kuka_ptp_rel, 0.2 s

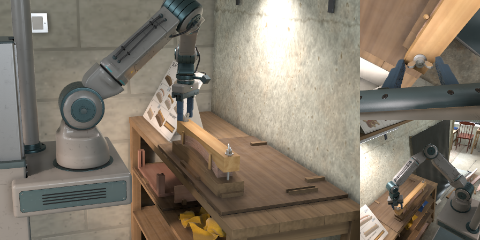R joints 1 46 57 101 -45 59 -56, 466 315 150, 0 -1 -100, -77 -64 0, 54. Torso joints 537. Base. Camera -91 -1303 596, 30 92 -26, 95 -31 1

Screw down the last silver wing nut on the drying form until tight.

PTP_REL {A1 1.71, A2 1.67, A3 2.90, A4 0.27, A5 -2.67, A6 1.39, A7 -14.10}
